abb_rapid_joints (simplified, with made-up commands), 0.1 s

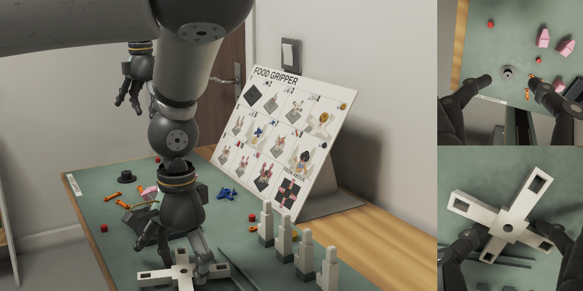R joints 101 42 -125 125 -62 -9 62, 398 -205 35, 0 0 -100, -29 96 0, 68, tips 0 -44 145, 23 100 132, 0 42 147, -23 100 132. L joints 118 50 -121 109 -77 14 -108, 500 296 179, -1 0 -100, 26 -96 -1, 48, tips 0 33 145, 23 -103 129, 0 -32 147, -23 -101 131. Torso joints 779. Base. Camera 172 -856 479, 40 86 -32, 90 -43 -4
T_ROB_R: MoveAbsJ [101.3,41.7,-125.3,125.1,-62.4,-8.6,61.9], v10, fine, tool0;
T_ROB_R: g_MoveTo 67.9;
T_ROB_R: Set_thumb [0.0,-43.7,145.2];
T_ROB_R: Set_index [23.0,99.6,131.8];
T_ROB_R: Set_middle [0.0,42.0,146.9];
T_ROB_R: Set_ring [-23.0,99.6,131.8];
T_ROB_L: MoveAbsJ [118.4,49.9,-120.7,109.5,-76.6,14.1,-108.4], v10, fine, tool0;
T_ROB_L: g_MoveTo 47.8;
T_ROB_L: Set_thumb [0.0,33.5,144.8];
T_ROB_L: Set_index [23.0,-102.9,128.8];
T_ROB_L: Set_middle [0.0,-32.0,146.5];
T_ROB_L: Set_ring [-23.0,-100.6,131.0];
Set_torso [779.1];
Set_base [0.0,0.0,0.0];

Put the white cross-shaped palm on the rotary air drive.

T_ROB_R: MoveAbsJ [100.6,41.9,-125.1,125.0,-62.4,-9.3,61.6], v30, fine, tool0;
T_ROB_R: g_MoveTo 68.5;
T_ROB_R: Set_thumb [0.0,-44.1,145.2];
T_ROB_R: Set_index [23.0,103.5,128.1];
T_ROB_R: Set_middle [0.0,42.1,146.8];
T_ROB_R: Set_ring [-23.0,103.5,128.1];
T_ROB_L: MoveAbsJ [118.3,49.9,-120.7,109.5,-76.6,14.0,-108.5], v20, fine, tool0;
T_ROB_L: g_MoveTo 48.5;
T_ROB_L: Set_thumb [0.0,34.5,144.8];
T_ROB_L: Set_index [23.0,-103.4,128.7];
T_ROB_L: Set_middle [0.0,-32.7,146.5];
T_ROB_L: Set_ring [-23.0,-102.6,129.1];
Set_torso [780.1];
Set_base [0.0,0.1,0.0];
